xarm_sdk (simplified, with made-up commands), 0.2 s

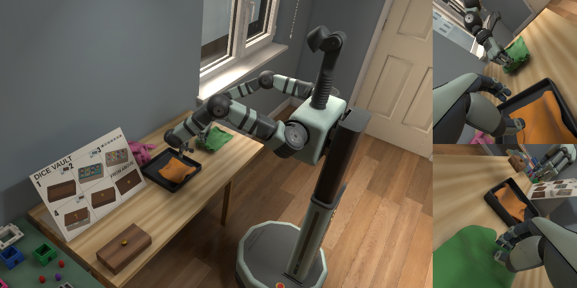R 558 67 62, -2 4 -100, 3 100 4, 1, tips 13 34 103, 20 47 105, 5 47 104, -8 37 47. L 517 291 144, 3 -8 -100, -34 94 -8, 40, tips 13 -13 105, 20 -66 105, 5 -66 106, -8 -34 55. Base. Camera -263 1276 1194, 41 -67 -62, -82 -57 8
right.set_servo_cartesian([558.5, 67.1, 62.0, 177.7, -1.0, 178.2])
right.set_gripper_position(10)
right.move_thumb(13.1, 33.5, 102.8)
right.move_index(19.7, 47.3, 105.1)
right.move_middle(4.8, 46.9, 104.0)
right.move_ring(-8.4, 36.5, 47.1)
left.set_servo_cartesian([517.4, 291.1, 144.1, -175.3, 0.2, -159.8])
left.set_gripper_position(422)
left.move_thumb(12.6, -13.2, 104.6)
left.move_index(19.8, -65.8, 105.5)
left.move_middle(5.4, -66.0, 105.5)
left.move_ring(-8.3, -34.0, 55.4)
base.move(0.0, 0.0, 0.0)

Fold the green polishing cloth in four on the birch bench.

right.set_servo_cartesian([558.5, 64.3, 65.7, 177.7, -1.1, 178.3])
right.set_gripper_position(5)
right.move_thumb(14.2, 45.0, 98.3)
right.move_index(18.3, 39.5, 102.1)
right.move_middle(5.0, 41.8, 101.9)
right.move_ring(-8.4, 36.5, 47.0)
left.set_servo_cartesian([517.6, 291.1, 144.0, -175.3, 0.2, -159.8])
left.set_gripper_position(421)
left.move_thumb(12.7, -13.0, 104.6)
left.move_index(19.8, -65.8, 105.4)
left.move_middle(5.4, -66.1, 105.5)
left.move_ring(-8.3, -34.1, 54.9)
